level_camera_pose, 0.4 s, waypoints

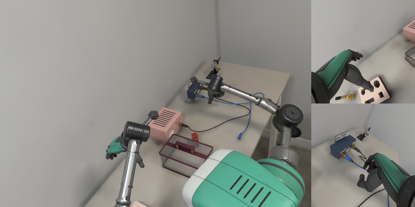R 119 963 1164, -18 98 9, 40 -1 92, 11, tips 18 29 106, 18 65 108, 7 44 74, -10 40 66, -21 39 60. L -232 774 676, 0 100 0, 80 0 -59, 96, tips 15 12 123, 21 -106 124, 4 -106 125, -13 -107 122, -28 -104 102. Base. Camera 1053, -11 62 77, 98 17 0
R530741541482598509540499592011t500500500i500500500m500500500r500500500l500500500 L442694419500600500580500441096t500500500i500500500m500500500r500500500l500500500 B500500500

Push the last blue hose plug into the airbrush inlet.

R539744527481598501495498600011l501500499
